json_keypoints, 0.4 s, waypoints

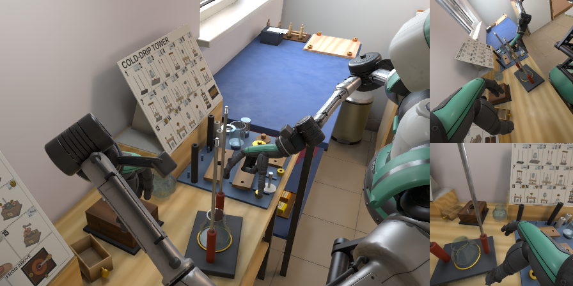R 410 -72 911, 16 55 -82, 96 -26 1, 96, tips 15 -11 123, 23 105 124, 6 101 125, -10 40 66, -22 39 59. L 490 298 1100, 0 0 -100, -21 98 0, 66, tips 15 -6 124, 24 -86 125, 6 -87 126, -10 -40 66, -21 -39 60. Base. Camera 186 704 1565, 31 -78 -55, -92 -40 4
{"right": {"points": [390.8, -137.4, 1009.8, 353.7, -56.5, 910.6, 465.6, -87.2, 911.5], "thumb": [14.7, -11.0, 123.0], "index": [23.5, 105.2, 124.2], "middle": [5.7, 101.3, 125.3], "ring": [-9.9, 40.4, 65.7], "little": [-21.6, 39.4, 59.2]}, "left": {"points": [490.1, 297.6, 1219.9, 480.9, 339.6, 1100.0, 498.9, 256.0, 1099.8], "thumb": [15.3, -6.1, 124.4], "index": [24.0, -86.5, 125.4], "middle": [6.3, -86.9, 125.7], "ring": [-9.9, -40.1, 65.9], "little": [-21.5, -38.7, 59.7]}, "base": [0.0, 0.0, 0.000]}

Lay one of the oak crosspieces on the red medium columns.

{"right": {"points": [393.3, -139.0, 1010.0, 358.2, -60.1, 910.1, 464.6, -88.3, 911.2], "thumb": [14.9, -1.0, 124.0], "index": [23.9, 96.1, 124.9], "middle": [6.6, 99.2, 124.9], "ring": [-9.9, 40.1, 65.1], "little": [-21.3, 39.3, 58.4]}, "left": {"thumb": [15.5, -6.0, 124.4], "index": [24.0, -86.6, 125.5], "middle": [6.3, -87.0, 125.7], "ring": [-9.9, -40.2, 65.8], "little": [-21.2, -38.7, 59.9]}}
